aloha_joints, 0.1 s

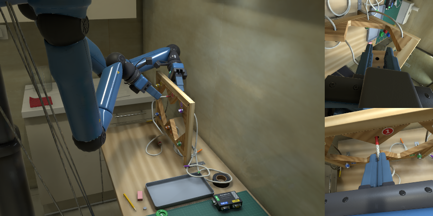R joints -50 6 120 -40 -96 -137, 469 27 252, 72 -13 -68, -15 -99 3, 5. L joints -2 36 67 59 -113 8, 576 23 247, -29 -78 -55, -8 -56 83, 25. Torso joints 790. Base. Camera -73 -957 731, 45 78 -43, 87 -49 2
[-0.035, 0.631, 1.174, 1.027, -1.967, 0.143, 0.27, -0.870, 0.108, 2.092, -0.690, -1.676, -2.398, 0.05, 0.790, 0.000, 0.000, 0.000]

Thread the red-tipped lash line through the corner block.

[-0.037, 0.627, 1.178, 1.027, -1.964, 0.143, 0.27, -0.870, 0.108, 2.073, -0.705, -1.652, -2.386, 0.00, 0.790, 0.000, 0.000, 0.000]
